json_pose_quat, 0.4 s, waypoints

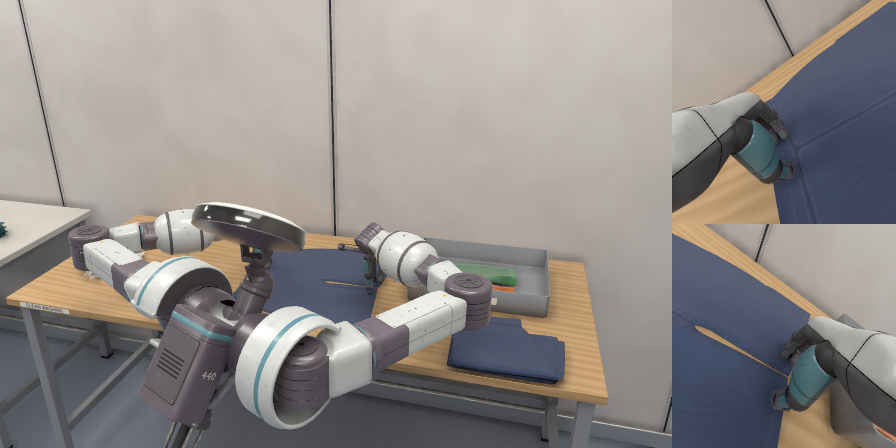R 823 161 821, 1 1 -100, 91 42 1, 64, tips 21 16 153, 30 101 155, 6 100 154. L 658 540 823, 4 1 -100, -91 -41 -4, 44, tips 21 -25 153, 30 -90 155, 6 -90 155. Base. Camera -570 -907 1799, 69 61 -40, 66 -75 -2
{"right": {"position": [0.823, 0.161, 0.821], "rotation": [0.002, 0.540, 0.842, 0.005], "gripper": 0.064, "thumb": [0.021, 0.016, 0.153], "index": [0.030, 0.101, 0.155], "middle": [0.006, 0.100, 0.154]}, "left": {"position": [0.658, 0.540, 0.823], "rotation": [0.014, -0.841, 0.541, -0.012], "gripper": 0.044, "thumb": [0.021, -0.025, 0.153], "index": [0.030, -0.090, 0.155], "middle": [0.006, -0.090, 0.155]}, "base": [0.000, 0.000, 0.000]}

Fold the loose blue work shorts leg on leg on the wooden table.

{"right": {"position": [0.824, 0.161, 0.816], "rotation": [0.005, 0.541, 0.841, 0.008], "gripper": 0.033, "thumb": [0.022, 0.037, 0.151], "index": [0.030, 0.088, 0.154], "middle": [0.006, 0.092, 0.153]}, "left": {"position": [0.658, 0.540, 0.821], "rotation": [0.015, -0.840, 0.542, -0.011], "gripper": 0.047, "thumb": [0.020, -0.023, 0.153], "middle": [0.006, -0.089, 0.155]}}
